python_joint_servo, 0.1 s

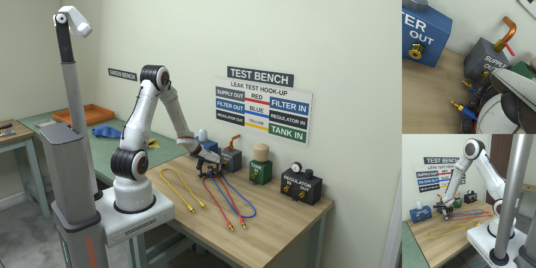R joints -26 30 124 -104 27 127, 580 173 -4, 0 1 -100, 96 -28 0, 13, tips 24 42 154, 25 90 155, 9 62 105, -14 57 94, -30 56 85. Torso joints 531. Base. Camera -395 -1084 874, 55 75 -37, 80 -60 -3
arm.servo_j([-0.450, 0.524, 2.158, -1.820, 0.475, 2.220])
arm.gripper.move(0.013)
arm.move_thumb(0.024, 0.042, 0.154)
arm.move_index(0.025, 0.090, 0.155)
arm.move_middle(0.009, 0.062, 0.105)
arm.move_ring(-0.014, 0.057, 0.094)
arm.move_little(-0.030, 0.056, 0.085)
torso.move(0.531)
base.move(0.000, 0.000, 0.000)

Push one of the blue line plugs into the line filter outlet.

arm.servo_j([-0.451, 0.534, 2.156, -1.823, 0.474, 2.221])
arm.gripper.move(0.009)
arm.move_thumb(0.024, 0.046, 0.155)
arm.move_index(0.025, 0.089, 0.157)
arm.move_middle(0.009, 0.062, 0.106)
arm.move_little(-0.029, 0.055, 0.085)
